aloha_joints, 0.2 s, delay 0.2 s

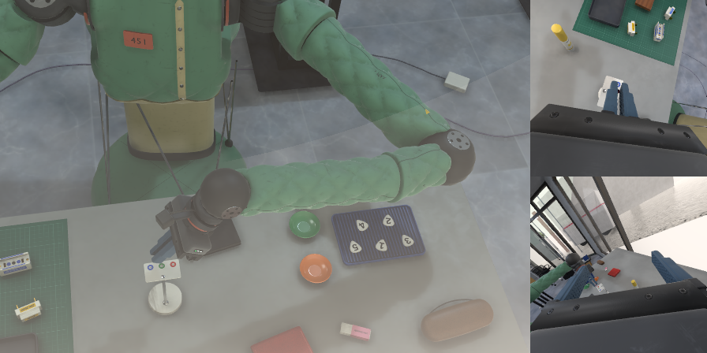R joints 50 42 -5 98 -70 71 -18, 816 -354 406, 39 92 -7, 89 -39 -23, 110. L joints 82 44 -71 120 -88 67 -2, 678 7 178, 13 -59 -80, -97 -22 0, 6. Torso joints 510. Camera 1330 81 1411, -55 9 -83, 6 100 7
[1.423, 0.761, -1.244, 2.095, -1.542, 1.170, -0.030, 0.05, 0.878, 0.735, -0.092, 1.719, -1.227, 1.236, -0.313, 1.00, 0.510]

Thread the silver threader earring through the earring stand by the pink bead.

[1.399, 0.764, -1.254, 2.100, -1.567, 1.154, -0.034, 0.03, 0.878, 0.735, -0.092, 1.719, -1.227, 1.236, -0.313, 1.00, 0.510]
